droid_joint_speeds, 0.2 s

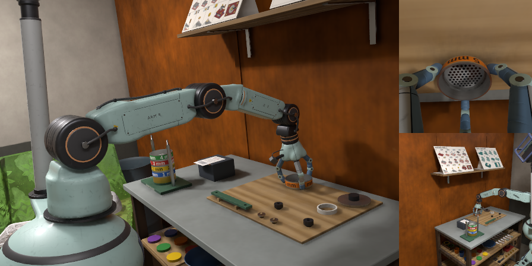R joints -5 73 34 0 57 -53, 731 65 34, 17 2 -99, 52 85 10, 91, tips 0 -55 146, 45 25 146, -47 26 146. Torso joints 299. Base. Camera -178 -878 498, 48 86 -19, 85 -50 -12

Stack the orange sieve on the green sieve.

[0.00, 0.00, 0.00, 0.00, 0.00, 0.00, 0.47, 0.000, 0.004, -0.001, 0.000, 0.000, 0.002, -0.004, 0.006, 0.002, 0.000, 0.000, 0.000, 0.00]
